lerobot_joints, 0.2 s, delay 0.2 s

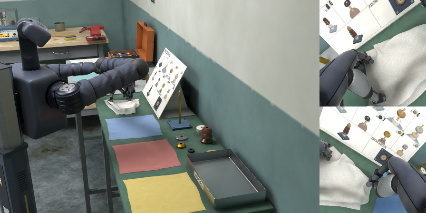R joints 102 17 -101 101 63 -96 121, 553 -34 93, 8 7 -99, 81 -58 3, 0, tips 11 52 116, 20 38 121, 4 59 123, -12 47 122, -28 49 110. L joints 74 35 -76 84 71 -56 15, 636 95 14, -3 -6 -100, -81 58 -1, 86, tips 16 5 124, 21 -93 126, 4 -100 124, -13 -93 122, -28 -94 107. Torso joints 617. Base. Camera -839 -1511 843, 69 62 -37, 66 -75 -2
{"right_j1.pos": 101.6, "right_j2.pos": 16.6, "right_j3.pos": -100.6, "right_j4.pos": 101.3, "right_j5.pos": 63.4, "right_j6.pos": -95.5, "right_j7.pos": 121.4, "right_grip.pos": 0, "right_thumb_x.pos": 10.7, "right_thumb_y.pos": 52.1, "right_thumb_z.pos": 116.0, "right_index_x.pos": 19.9, "right_index_y.pos": 38.4, "right_index_z.pos": 120.7, "right_middle_x.pos": 4.4, "right_middle_y.pos": 59.3, "right_middle_z.pos": 122.8, "right_ring_x.pos": -12.3, "right_ring_y.pos": 46.9, "right_ring_z.pos": 121.9, "right_little_x.pos": -28.0, "right_little_y.pos": 48.9, "right_little_z.pos": 109.5, "left_j1.pos": 74.1, "left_j2.pos": 34.6, "left_j3.pos": -76.3, "left_j4.pos": 84.2, "left_j5.pos": 71.2, "left_j6.pos": -55.6, "left_j7.pos": 15.0, "left_grip.pos": 90, "left_thumb_x.pos": 15.8, "left_thumb_y.pos": 4.6, "left_thumb_z.pos": 123.6, "left_index_x.pos": 20.8, "left_index_y.pos": -93.1, "left_index_z.pos": 125.5, "left_middle_x.pos": 4.2, "left_middle_y.pos": -100.4, "left_middle_z.pos": 123.8, "left_ring_x.pos": -12.5, "left_ring_y.pos": -92.6, "left_ring_z.pos": 121.6, "left_little_x.pos": -27.5, "left_little_y.pos": -93.6, "left_little_z.pos": 107.4, "t1.pos": 617.0, "forward.pos": 0.0, "left.pos": 0.0, "turn_left.pos": 0.0}

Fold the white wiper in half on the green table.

{"right_j1.pos": 101.7, "right_j2.pos": 16.6, "right_j3.pos": -100.5, "right_j4.pos": 101.4, "right_j5.pos": 63.4, "right_j6.pos": -95.6, "right_j7.pos": 121.5, "right_grip.pos": 0, "right_thumb_x.pos": 15.5, "right_thumb_y.pos": 42.0, "right_thumb_z.pos": 124.5, "right_index_x.pos": 20.9, "right_index_y.pos": 50.4, "right_index_z.pos": 125.7, "right_middle_x.pos": 4.3, "right_middle_y.pos": 57.3, "right_middle_z.pos": 125.5, "right_ring_x.pos": -12.3, "right_ring_y.pos": 50.9, "right_ring_z.pos": 121.9, "right_little_x.pos": -27.0, "right_little_y.pos": 52.9, "right_little_z.pos": 109.5, "left_j1.pos": 74.1, "left_j2.pos": 34.7, "left_j3.pos": -76.2, "left_j4.pos": 84.5, "left_j5.pos": 71.1, "left_j6.pos": -55.7, "left_j7.pos": 15.2, "left_grip.pos": 11, "left_thumb_x.pos": 18.5, "left_thumb_y.pos": -50.9, "left_thumb_z.pos": 114.0, "left_index_x.pos": 20.8, "left_index_y.pos": -65.4, "left_index_z.pos": 123.1, "left_middle_x.pos": 4.2, "left_middle_y.pos": -79.8, "left_middle_z.pos": 123.7, "left_ring_x.pos": -12.4, "left_ring_y.pos": -86.4, "left_ring_z.pos": 121.6, "left_little_x.pos": -27.6, "left_little_y.pos": -88.5, "left_little_z.pos": 109.0, "t1.pos": 616.8, "forward.pos": -0.2, "left.pos": 0.0, "turn_left.pos": 0.0}
